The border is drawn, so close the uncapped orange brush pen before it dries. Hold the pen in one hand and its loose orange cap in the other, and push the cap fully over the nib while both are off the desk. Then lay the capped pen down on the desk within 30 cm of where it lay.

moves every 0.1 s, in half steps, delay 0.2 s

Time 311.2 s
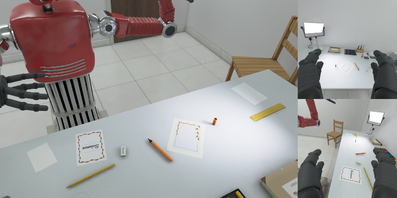C541 R421603375589527537542484411126t518426647i518574647m482574647r482426647e331653383 L527557468534521408408487463126t518574647i518426647m482426647r482574647e528620544

R499498502 L499498502
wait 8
L498498499
R503500502499500502500t500504500i500496500m500496500r500504500 L498510486502498501500t500496500i500504500m500504500r500496500
R509502501498498503500t500507500i500493500m500493500r500507500 L495524469506498502500t500493500i500508500m500508500r500492500
R513506502494496505500t500510500i500491500m500491500r500509500 L493540451509496504500t500490500i500510500m500510500r500490500
R516508504493496507500t500510500i500490500m500490500r500510500 L491552437512494504500t500490500i500510500m500510500r500490500
R518510506491496509500t500508500i500490500m500490500r500510500 L489558430512494504500t500492500i500510500m500510500r500490500
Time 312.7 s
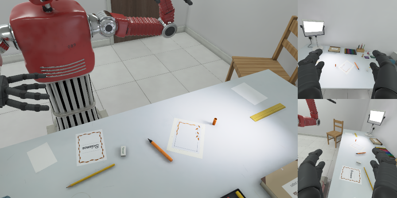C541 R422604375588529538543484411123t518430647i518569647m482569647r482431647e331652383 L526560464534523409408487462123t518570647i518431647m482431647r482569647e528620544

R519510504491496509500t500506500i500490500m500490500r500510500 L488558427512494504500t500494500i500510500m500510500r500490500
R518510503491494509500t500505500i500489500m500489500r500511500 L489558430512494504500t500494500i500511500m500511500r500489500
R518510503494494508500t500506500i500489500m500489500r500511500 L489558430511494505500t500494500i500511500m500511500r500489500
R519508504494496508500t500507500i500489498m500489498r500511498 L490558431511496505500t500493500i500511500m500511500r500489500
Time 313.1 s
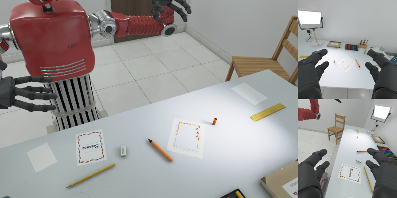C541 R426606375585536538547482414099t518442647i518557647m482557647r482443647e334650381 L524572450537533413411488457099t518558647i518443647m482443647r482556647e528617544

R519510504493496507500t500507499i500489493m500489493r500511493 L490560429514496505500t500493500i500511500m500511500r500489500
R519510504491496509500t500508499i500489489m500489489r500511489 L489558430514494505500t500492500i500511500m500511500r500489500
R518510506491496509500t500508497i500490487m500490487r500510487 L489556430512494504500t500492500i500512500m500512500r500488500
R518508506493496507500t500509493i500491490m500491490r500509490 L490556431511494505500t500491500i500512500m500512500r500488500
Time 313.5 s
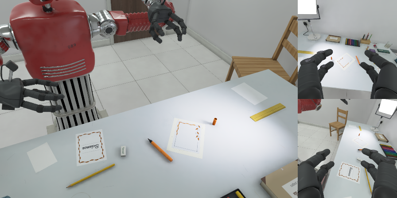C541 R430609376581543540551480417076t518450647i518542644m482542644r482458644e337647379 L522586434540542418413489452077t518550647i518457647m482457647r482543647e530607543

R519510504493496507500t500509490i500491495m500491495r500509495 L489556430511494505500t500491500i500511500m500511500r500489500
R518510503494494508500t500509487i500497498m500497498r500503498 L489556430512494504500t500491500i500505500m500505500r500495500e506418437
R519510504493494510500t500509491i500497499m500497499r500503499 L490558429512496504500t500490500i500504500m500504500r500496500
R519508504491496509500t500508496i500497500m500497500r500503500 L490558429511496505500t500490500
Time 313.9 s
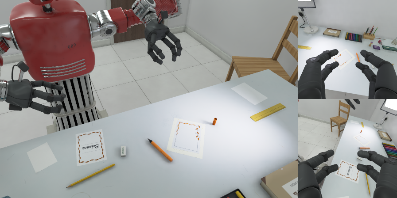C541 R434612376577550540555479419051t518462640i518529631m482529631r482471631e340644378 L520599419542551425416491447052t518539647i518471647m482471647r482529647e532589534

R518510506491496509500i500499500m500499500r500501500 L490556429511494505500t500494500
R516510504493496507500t500500503i500491497m500491497r500509497 L489556430512494504500t500498499i500503499m500503499r500497499
R519510504493496507500t500494501i500499500m500499500r500501500 L490558429514494505500t500498500i500501500m500501500r500499500
R519510504491496509500t500498499 L490558429514494505500t500498500e486476396
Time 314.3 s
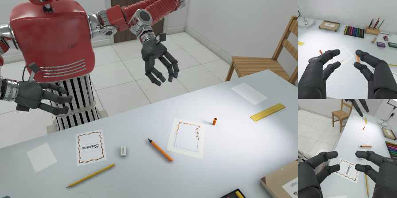C541 R438615377572557540560478423037t518472631i518526631m482526631r482474631e344641376 L518613404543559431418493443037t518527647i518474647m482474647r482526647e531573516

R519508504491496509500t500502497 L490554431511496505500i500499500m500499500r500501500
R518508506493494507500t500503498 L489558430511496505500
R518510506494494508500 L490558429512494504500
R518510503493496510500t500504500 L491560430512494504500
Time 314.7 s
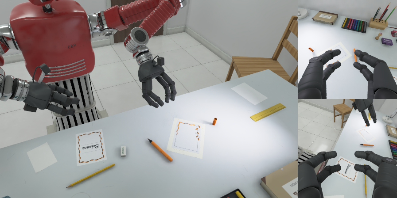C541 R442618378567564538563478426038t518470631i518524630m482524630r482476630e348639376 L516626388544567440421496439034t518525647i518475647m482475647r482525647e528567494

R519510504491496509500 L494560437509496504500
R520508507493496507500 L501568447506496502500
R518508506493496507500 L508572459504498501500e491542444
R515508503494496505500 L511564471502500501500
